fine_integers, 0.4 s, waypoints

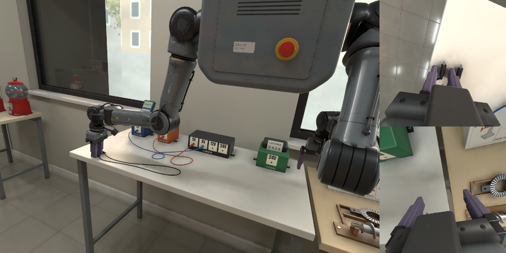R 245 -237 915, 21 0 -98, 0 -100 0, 94. L 52 704 816, -1 9 -100, 99 12 0, 28. Base. Camera -631 -61 1284, 88 37 -30, 40 -91 7
24544,-23650,91492,-31236,2,-3290,9400,5165,70415,81558,-20409,-22973,-834,2789,0,0,0

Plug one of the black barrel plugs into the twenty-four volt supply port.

24554,-23650,91496,-31235,2,-3291,9400,5141,70404,81545,-20408,-22988,-963,0,-3,1,1
